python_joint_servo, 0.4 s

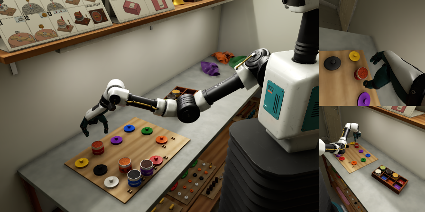R joints 50 13 62 11 -74 -3, 670 -350 126, 0 0 -100, 100 -6 0, 66, tips 15 7 124, 24 87 125, 6 87 125, -10 40 66, -21 40 59. Torso joints 350. Base. Camera 588 630 792, -18 -85 -50, -98 22 -1
arm.servo_j([0.870, 0.224, 1.088, 0.186, -1.283, -0.056])
arm.gripper.move(0.066)
arm.move_thumb(0.015, 0.007, 0.124)
arm.move_index(0.024, 0.087, 0.125)
arm.move_middle(0.006, 0.087, 0.125)
arm.move_ring(-0.010, 0.040, 0.066)
arm.move_little(-0.021, 0.040, 0.059)
torso.move(0.350)
base.move(0.000, 0.000, 0.000)

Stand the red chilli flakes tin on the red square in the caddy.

arm.servo_j([0.873, 0.221, 1.084, 0.184, -1.282, -0.056])
arm.gripper.move(0.065)
arm.move_thumb(0.015, 0.006, 0.124)
